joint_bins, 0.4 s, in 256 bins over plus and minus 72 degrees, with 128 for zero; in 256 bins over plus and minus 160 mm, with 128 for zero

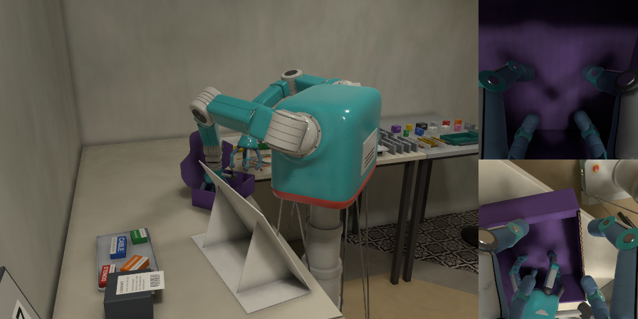R joints 81 55 -87 120 -97 62 139, 376 -136 936, 4 21 -98, -55 82 15, 79, tips 0 -46 123, 46 0 123, 0 46 123, -47 0 123. L joints 103 5 -126 71 125 -43 21, 443 -8 835, 0 -1 -100, -69 72 -1, 66, tips 0 40 123, 40 0 123, 0 -40 123, -34 0 123. Torso joints 488. Base. Camera -364 1275 1538, 45 -83 -34, -88 -47 -1

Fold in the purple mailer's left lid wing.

128 128 128 128 128 128 128 133 128 133 128 121 128 128 128 121 128 135 128 128 137 139 138 144 121 122 108 164 128 133 128 137 128 127 128 123 128 115 128 128 128 128 128 128
